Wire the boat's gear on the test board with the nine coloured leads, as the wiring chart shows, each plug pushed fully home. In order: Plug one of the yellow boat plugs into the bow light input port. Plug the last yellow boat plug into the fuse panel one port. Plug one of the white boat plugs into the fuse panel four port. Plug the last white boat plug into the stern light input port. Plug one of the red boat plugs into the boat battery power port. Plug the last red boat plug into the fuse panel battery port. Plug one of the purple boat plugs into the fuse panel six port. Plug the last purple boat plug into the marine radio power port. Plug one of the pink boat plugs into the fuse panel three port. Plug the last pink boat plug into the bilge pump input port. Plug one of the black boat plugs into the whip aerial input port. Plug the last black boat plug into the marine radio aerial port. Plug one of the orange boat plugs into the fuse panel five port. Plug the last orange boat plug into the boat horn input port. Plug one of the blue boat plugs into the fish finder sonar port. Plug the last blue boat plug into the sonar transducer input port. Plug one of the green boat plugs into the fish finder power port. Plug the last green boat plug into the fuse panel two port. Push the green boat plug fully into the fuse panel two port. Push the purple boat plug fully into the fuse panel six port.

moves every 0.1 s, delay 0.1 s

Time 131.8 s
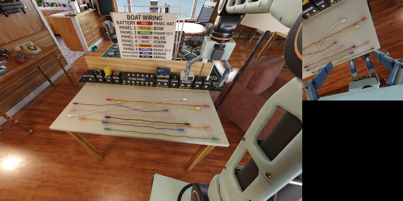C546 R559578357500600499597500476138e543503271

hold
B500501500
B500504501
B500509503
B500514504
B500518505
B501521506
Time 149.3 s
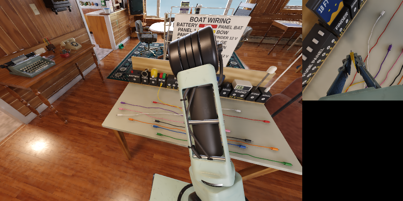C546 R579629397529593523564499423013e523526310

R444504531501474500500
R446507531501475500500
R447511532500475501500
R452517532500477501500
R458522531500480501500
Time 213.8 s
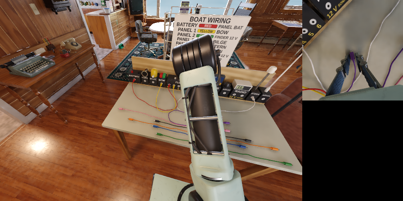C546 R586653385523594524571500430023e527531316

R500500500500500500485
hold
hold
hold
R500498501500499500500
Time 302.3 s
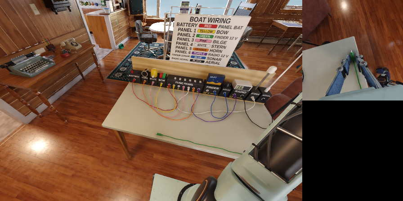C546 R670654293536593491475500403022e586524289

R500500500499500500486
hold
hold
hold
R500497502501499500500
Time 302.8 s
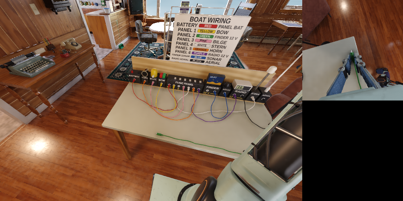C546 R670654293536593490475499403013e585524290

R500486508500497500495
R498473515500494500500
R491465529500488500500
R483464541500484500500
R476469550499481500500
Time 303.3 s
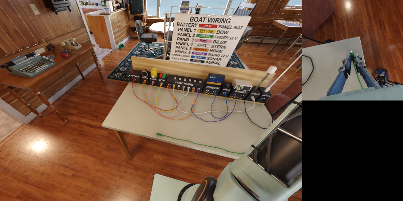C546 R667642302538593496489500401013e577517285

R471477554500479500500
R469483554500479501500
R467486555500478501500
R466490557500476501500
R465493557501476500500
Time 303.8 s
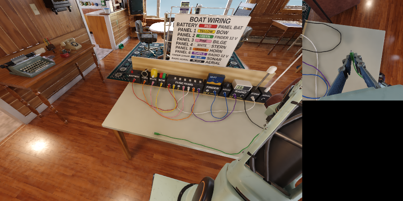C546 R651631331536593510529499404013e568512284

R465495556501477500500
R465497556500476501500
R465500556500476501500
R465502556501476501500
R465504555501477500500
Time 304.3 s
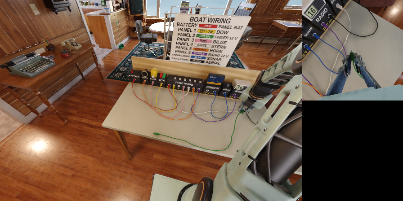C546 R631629362528593524567499426013e567514289

R466506556501477500500
R466509557501478500500
R467512556500479500500
R471516553500481500500
R476520550501483501500
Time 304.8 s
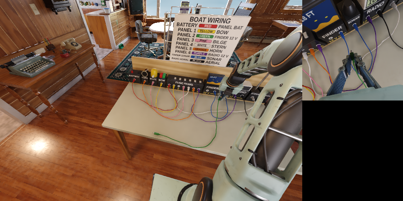C546 R613633392516593533591499459013e572525302

R485523538501487501500
R494522525501492500500
R499513512502496500500
hold
hold
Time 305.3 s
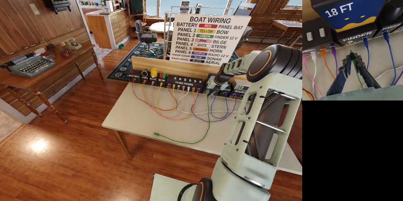C546 R607643407509593536597500476013e576534309

hold
R503500505
R506499511
R506499513
R505499513
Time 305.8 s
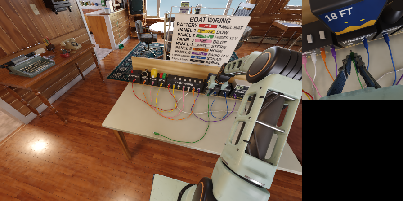C546 R609642410509593536597500476013e577537311

R504500512
R504500513
R504499513
R504498514501500499500
R503498512
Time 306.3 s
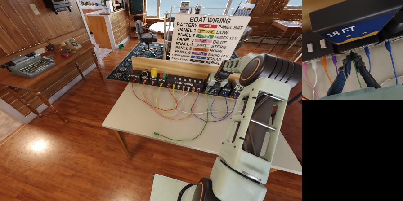C546 R611642416508594534597500476013e578543316

hold
R501499503
R500500500
R500500499
hold
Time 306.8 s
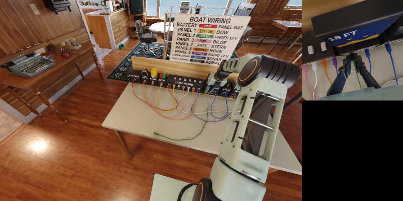C546 R611642416509593536597500476013e577542315

hold
R500500500500500500514
R500500500500500500509
hold
hold
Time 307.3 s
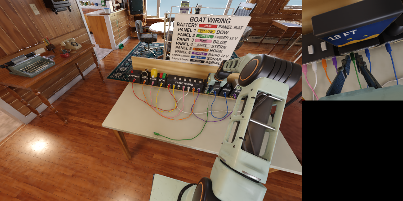C546 R611642416509593536597500476022e577542315

R500497499e504499497
R497487493500498500500e503490491
R492476485500496500500
R478474473500491500500
R465479464499486501500
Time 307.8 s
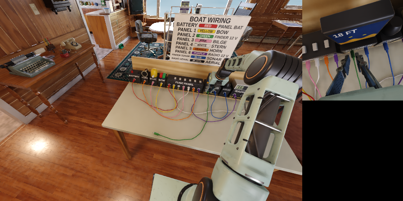C546 R608635412508593537598499480022e577533308

R457485458499482501500
R454490457499481500500
R451495456499480500500
R452497458499479501500
R452499458499478501500
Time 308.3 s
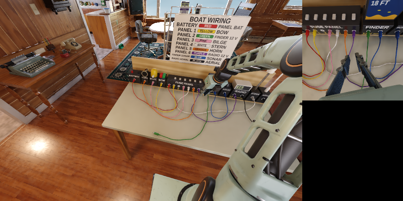C546 R584629389496593538599499514022e573516288

R452500458499478501500
R450501457499477501500
R450502458499477501500
R451504459498477501500
R450505458498477501500
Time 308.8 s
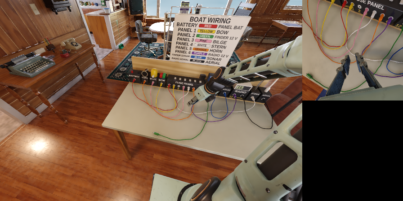C546 R558629366482593533585499552022e568509274

R450506458499478501500e497494484
R450507459499478501500e498496487
R451509460499479501500e497497492
R450512460499480501500e497498496
R452514463499482501500e499500502
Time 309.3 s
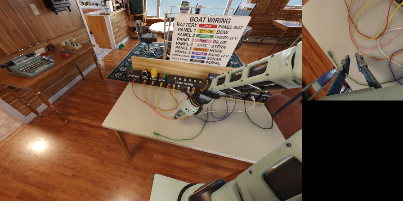C546 R532633344471593522558499582022e565506267

R457517467499483501500e502503509
R466519476500487502500e505506517
R479518486500491501500e506507520
R489512493e505506515
Re502502505
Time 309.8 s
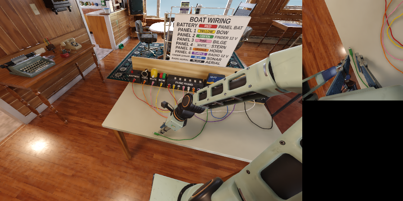C546 R514643330466593514536500593022e566508274

hold
hold
R496513503
R491524504500499501500
R490526504
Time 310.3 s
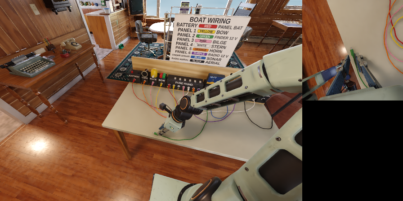C546 R512647331465593513536500593022e567511282

R494519503
R497510501
R499503501
hold
hold
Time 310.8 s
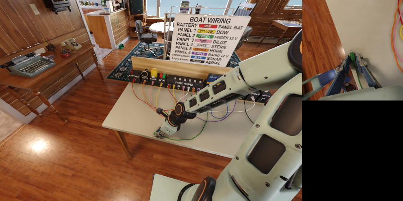C546 R510653332465593513536500593022e566514288

R500500500500500500490
R500500500500500500490
R500500500500500500490
R500500500500500500492
hold
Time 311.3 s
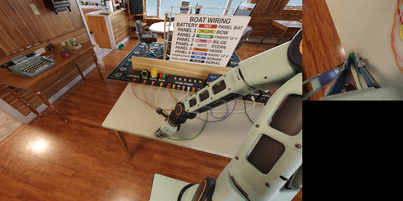C546 R510653332465593513536500593014e566514288

hold
R500500500500500500495
hold
R501493504500502500500
R503479510500506500500
R508468521500511500500
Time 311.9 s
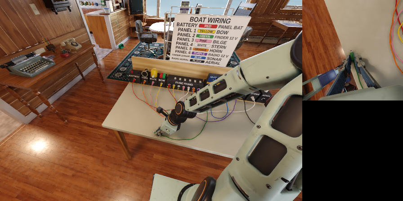C546 R511649333465593515540500592013e565511284

R515464534500517500500
R521466545500522500500
R525472552500524500500
R527478556500526500500
R527485555500526500500
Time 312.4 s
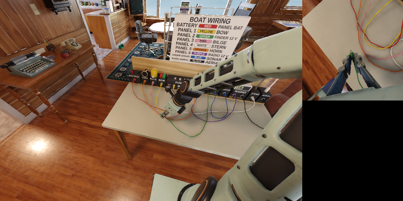C546 R522633358474593526572501569013e558507278

R528490556501527500500
R529494555501527499500
R529497555501528499500
R528500556501528499500
R529505557501527499500
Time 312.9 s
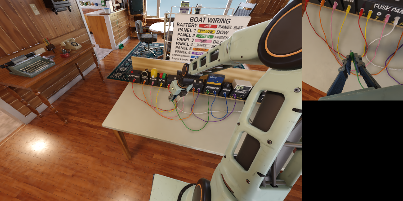C546 R537630388490593535597501525013e552513293

R530509558501526499500
R528514556501525499500
R525520552502523499500
R520524544502519499500
R513524531501513499500
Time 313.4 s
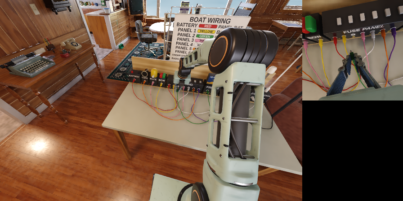C546 R551638416506593536598501482013e546529315

R507518517501507499500
R502509506
hold
R500501499
hold
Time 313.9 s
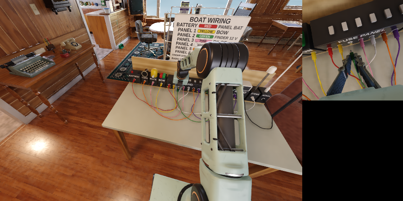C546 R552643421509593536597500476013e544534319

R500501500
R500500501
R503500505
R506499510
R507499512
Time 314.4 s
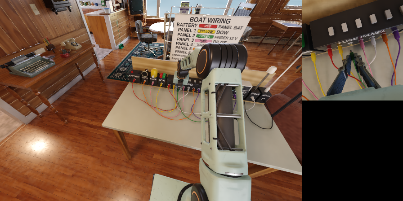C546 R553643423509593536597500476013e545536320

R506499513
R504500512
R503500513
R503500513
R504499514
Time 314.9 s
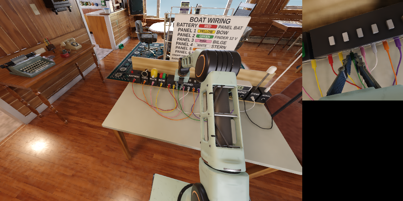C546 R556643429509593534597500476013e547542325

hold
hold
R502498504
R501498501
hold
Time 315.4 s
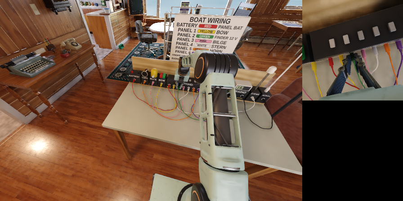C546 R556643430509593535597500476013e547542325

R501498501
hold
hold
R501498501501500500514
R501498501501500500509
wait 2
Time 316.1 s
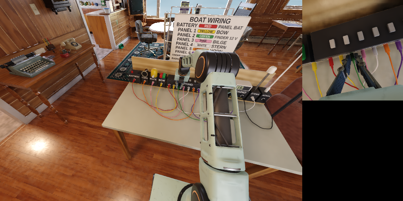C546 R556643430509593536597500476022e547542325

R499496498
R498487495
R498476491
R497469487
R496464486
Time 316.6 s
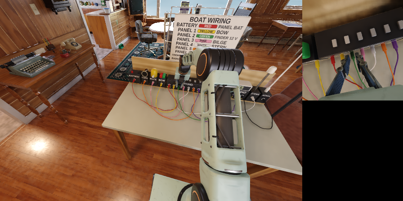C546 R555636427509593536597500476022e546535319

R496463485
R497471488
R498486495
hold
R500501501
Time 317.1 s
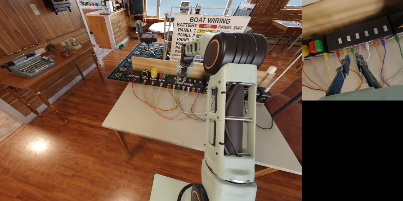C546 R554622422509593536597500476022e545528313

hold
R500495496500501500540
R498487490500501500540
R495478479500500500540
R492474468500500500540
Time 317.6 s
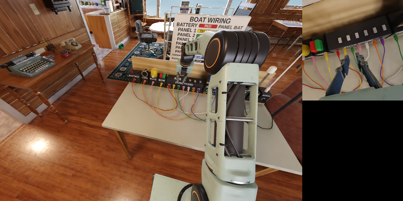C546 R553618419509593536597500475036e544523308

R490476462500500500540
R489480459500500500540
R490486462499500500540
R492492470499500500540
R495498482499500500539
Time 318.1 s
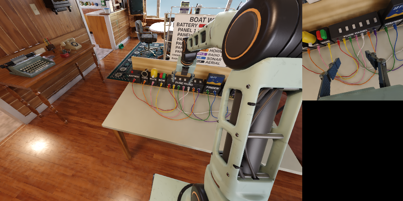C546 R548607399509592537597500476106e542510290

R498500492
hold
hold
R502504507499500500460
R504507515499500500460
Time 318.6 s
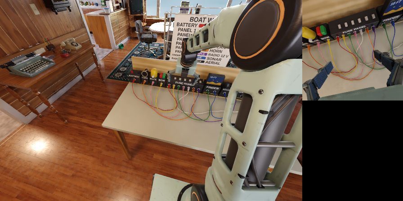C546 R547607396509593537597500476138e541510290

R506513521500500500460
R506516524500500500460
R506518526500500500460
R506520527501500500460
R507522525501500500460
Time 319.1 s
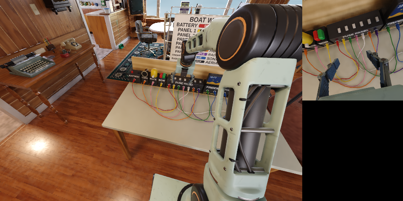C546 R550615408509593535597500476084e543519303

R507522523501500500460
R506523523501500500460
R505523522
R505525520
R505526518
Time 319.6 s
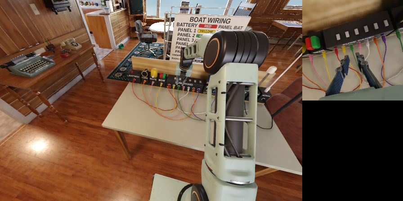C546 R553628421509593536597500475022e545530316

R505527516
R504527513
R502523510
R501516506
R500507503
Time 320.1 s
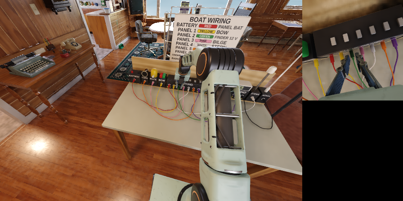C546 R555641428509593536597500475022e546540323

hold
hold
hold
R500500500500500500478
hold
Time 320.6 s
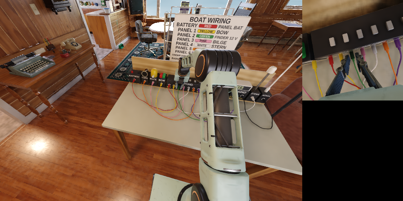C546 R555642428509593536597500475019e546540323

hold
hold
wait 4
R500500501
R500500502
R500499503
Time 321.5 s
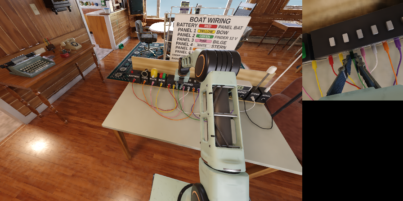C546 R555642429509593536597500475013e546540324

R501499505
R501499506
R501499507
R502499509
R502499510
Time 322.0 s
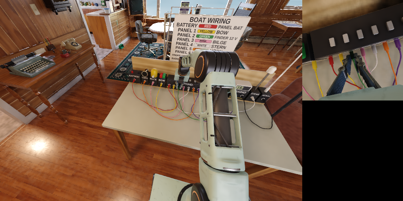C546 R555642429509594534597500475013e546542325

R500501501501500500500
hold
hold
hold
hold
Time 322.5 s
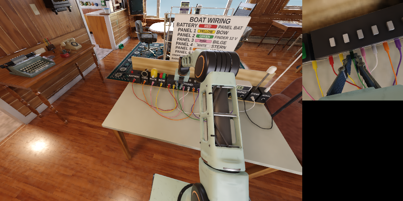C546 R555642429509593535597500475013e546541324

hold
R501500501501500499514
R500500501502500499509
R500501500501500500500
hold
R500498500
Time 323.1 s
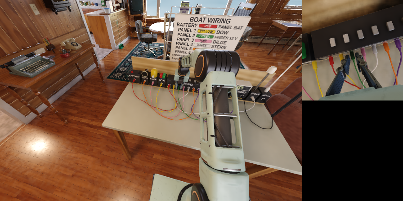C546 R555642429509593536597500476022e546541324

R499489496
R501480492
R512475487
R524476483
R534482483
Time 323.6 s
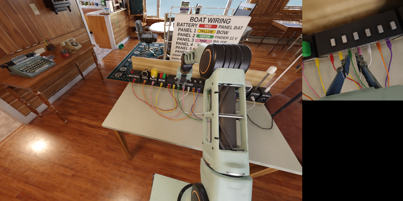C546 R560633424509593536597500476022e548533318

R539489485
R543496487
R543499489
R543505491
R541511494
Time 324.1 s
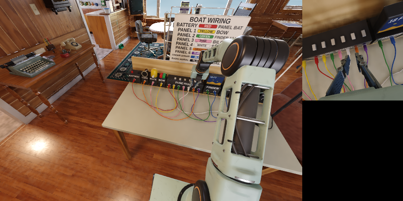C546 R583630417509593536597500476022e560530313

R534519499
R524525504
R514525507
R506519506
R501509503
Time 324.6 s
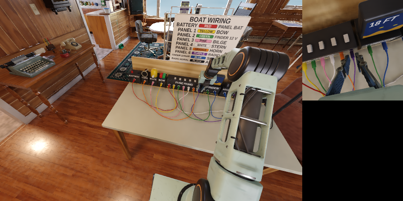C546 R594642419509593536597500476022e567538317

R500503501
hold
hold
R499500500500500500478
hold
hold
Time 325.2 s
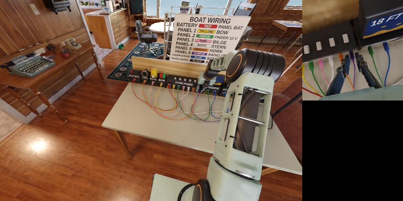C546 R594642419509593536597500476018e567539318

hold
hold
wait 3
R500500501
R500500502
R500500503
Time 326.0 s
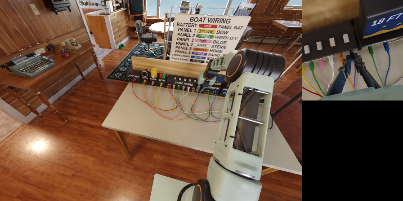C546 R594642419509593536597500476013e567539318

R501500505
R501500506
R502499507
R502499509
R502499510
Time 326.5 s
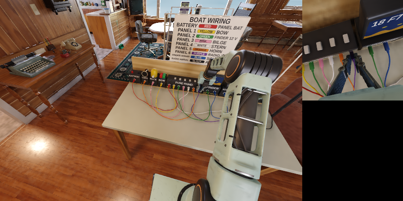C546 R594642420508594534597500476013e567540319

R500501501501500500500
R500501501502500499500
hold
hold
hold
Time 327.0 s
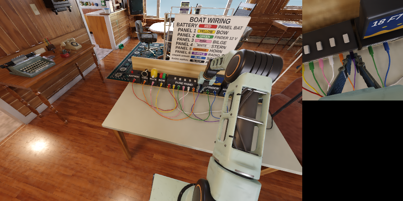C546 R594642419509593535597500475013e567539318

hold
R500500500500500500500
hold
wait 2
R500500500500500500514
R500500500500500500509
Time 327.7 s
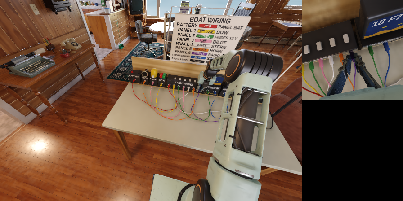C546 R594642419509593535597500475013e567539318

hold
hold
hold
R499492498501500500500
R498483494
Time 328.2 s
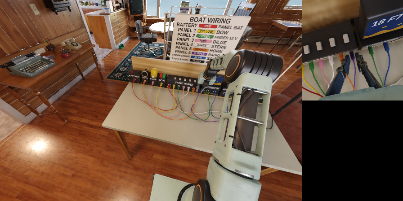C546 R594641419509593535597500475022e567538317

R497472490501500500500
R497466487
R497462485
R497464486
R497477491
